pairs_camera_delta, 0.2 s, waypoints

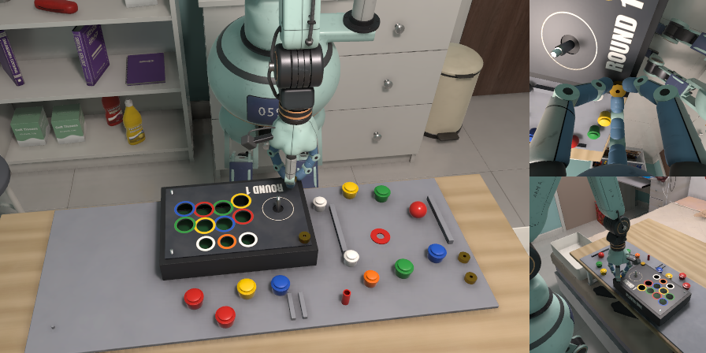R 53 -1 1033, -1 72 69, 13 -69 71, 15, tips 0 -16 146, 13 8 147, -14 8 147. Base. Camera 1583, 1 -71 -70

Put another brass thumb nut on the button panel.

position x=+0 y=+0 z=+0 rotation rx=+0.0 ry=+0.5 rz=+0.5 grip=-15 thumb thumb_x=+0 thumb_y=+8 thumb_z=-3 index index_x=-10 index_y=-5 index_z=-5 middle middle_x=+11 middle_y=-6 middle_z=-6
